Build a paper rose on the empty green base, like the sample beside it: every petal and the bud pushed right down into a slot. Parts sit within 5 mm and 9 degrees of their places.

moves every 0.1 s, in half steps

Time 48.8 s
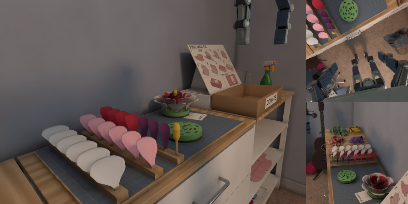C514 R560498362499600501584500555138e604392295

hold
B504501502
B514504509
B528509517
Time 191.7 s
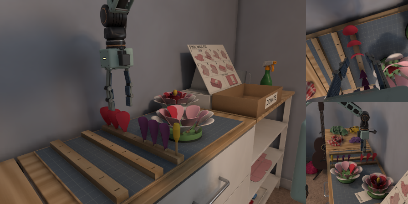C514 R470543418500600501570500571062e516431356

R502548501
R502540501
R500522500
R500508500
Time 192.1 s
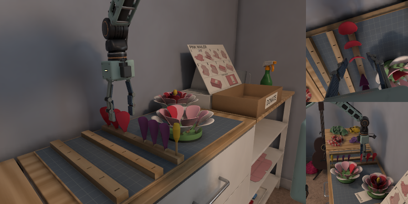C514 R471552419500600500570500571072e514435359

hold
hold
R500500500500500500478
hold
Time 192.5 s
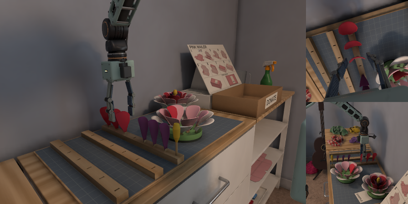C514 R471552419500600500570500571072e515435358

hold
hold
hold
hold
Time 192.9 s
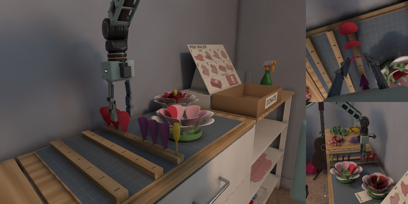C514 R471552418500600500570500571053e515435358

R500500500
R500498500
R500496500
hold
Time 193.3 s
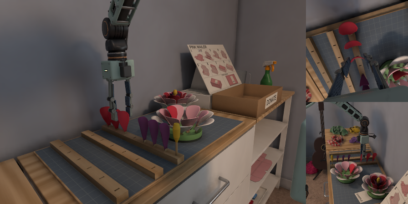C514 R471551418500600500570500571051e515435358

hold
hold
R499478502
R502454501500496500500
R511426498500478500500
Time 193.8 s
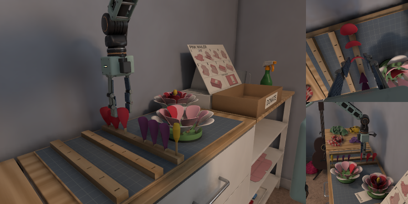C514 R471546419500600501570500572050e516432357

R525412495499456502500
R545418493499438502500
R561436490500424500500
R570460488500418500500
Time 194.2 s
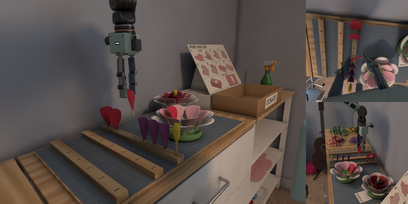C514 R480530417499600501533500594050e527419354

R575474487499418502500
R578488486499416502500
R575496487499416502500
R575502487497418501500
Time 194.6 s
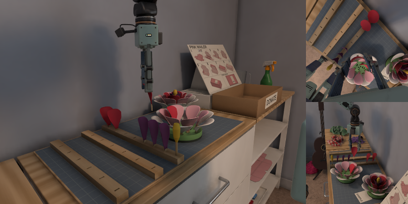C514 R496526414497600500471499596050e541410354

R581508485497418501500
R584520485499420502500
R584532485500424500500e542490505
R564550489498442499500e522504517
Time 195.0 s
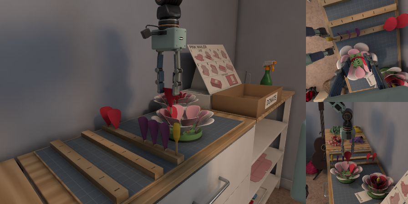C514 R514530411497600499423499563050e553406354

R539562492498464499500e509516527
R517552496498484499500e498518525
R506530499500496500500
hold
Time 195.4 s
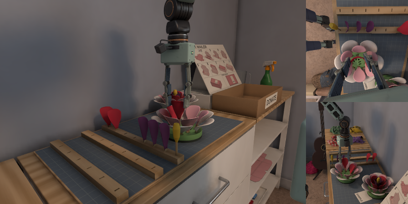C514 R519541410498600497413499550050e553409359

R500504500
hold
hold
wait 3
R504508505
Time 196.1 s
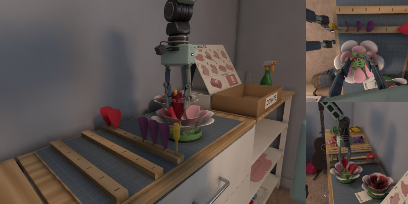C514 R519541410498600498413499550050e553409359

R509518508
R506518506
R500512500
R499508497
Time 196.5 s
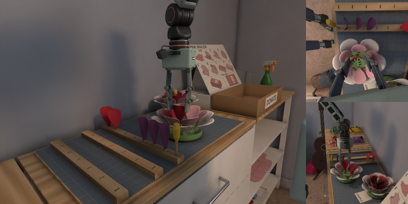C514 R520545411498600497413499550050e553411361

R501510498
R500510500
R498512499
R496518495505500496500
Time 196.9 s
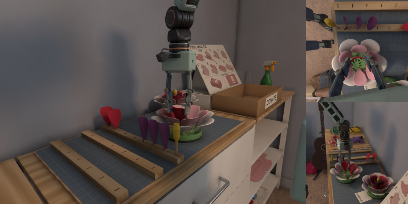C514 R520547411498600498413499550050e552412362

R494524494509500494500
R495516497508500495500
R500504500
hold
